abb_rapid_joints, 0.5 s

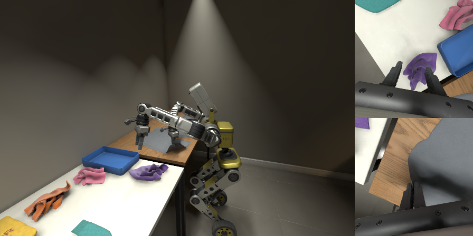R joints 118 -4 -98 89 -61 82 -120, 336 106 889, 0 1 -100, 49 -87 -1, 4. L joints 145 51 -127 70 -74 99 -138, 484 432 1053, 22 14 -97, 54 -84 0, 53. Torso joints 237. Base. Camera 187 1146 1430, 10 -95 -29, -99 -10 -3
T_ROB_R: MoveAbsJ [117.9,-3.8,-97.5,88.8,-61.4,81.6,-120.5], vmax, fine, tool0;
T_ROB_R: g_MoveTo 4.2;
T_ROB_L: MoveAbsJ [145.5,50.9,-127.2,69.7,-73.6,98.9,-137.6], vmax, fine, tool0;
T_ROB_L: g_MoveTo 52.9;
Set_torso [237.3];
Set_base [0.0,0.0,0.0];

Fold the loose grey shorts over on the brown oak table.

T_ROB_R: MoveAbsJ [119.0,-1.0,-96.2,86.6,-60.3,85.3,-124.3], vmax, fine, tool0;
T_ROB_R: g_MoveTo 6.0;
T_ROB_L: MoveAbsJ [145.5,50.9,-127.2,69.7,-73.6,98.9,-137.3], vmax, fine, tool0;
Set_base [-0.1,0.0,0.0];
